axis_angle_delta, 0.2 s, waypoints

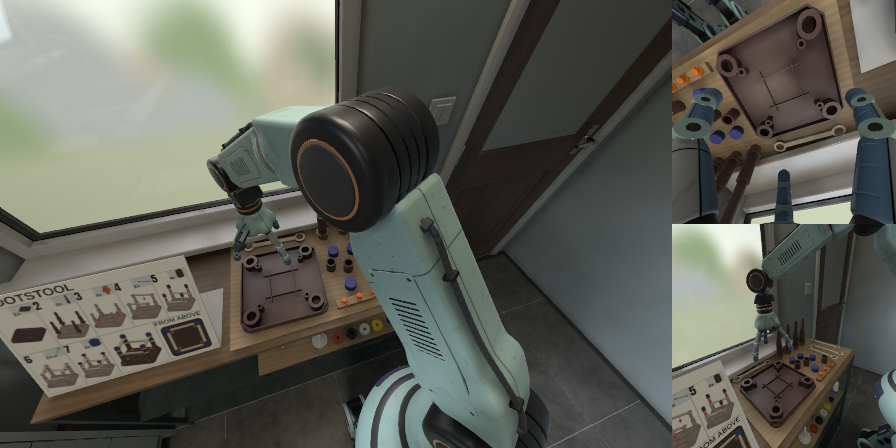R 461 261 219, -5 -3 -100, 81 58 -6, 142, tips 0 -82 147, 71 41 147, -71 41 147. Base. Camera 44 187 743, 63 -19 -75, -29 -96 0

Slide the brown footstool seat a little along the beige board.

position: 2.9 -0.4 -3.3; rotation: -0.07 -0.01 -1.00 8.9; middle: 0.0 0.0 0.0
base: 0.0 0.0 0.0
